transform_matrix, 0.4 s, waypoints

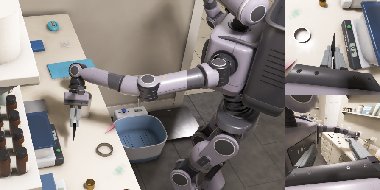R 303 -112 391, -19 98 -7, 92 20 33, 94. L 478 614 82, -30 56 -77, 88 48 0, 11. Camera -231 1797 1374, 27 -73 -63, -89 -44 12
right matrix: -0.340 0.920 -0.193 0.303 0.000 0.205 0.979 -0.112 0.940 0.333 -0.069 0.391; gripper: 0.094
left matrix: -0.369 0.880 -0.299 0.478 0.680 0.475 0.558 0.614 0.633 0.003 -0.774 0.082; gripper: 0.011

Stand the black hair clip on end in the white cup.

right matrix: -0.340 0.920 -0.193 0.303 0.000 0.205 0.979 -0.112 0.940 0.333 -0.070 0.391
left matrix: -0.344 0.933 -0.107 0.501 0.908 0.359 0.214 0.537 0.238 -0.024 -0.971 0.172; gripper: 0.008
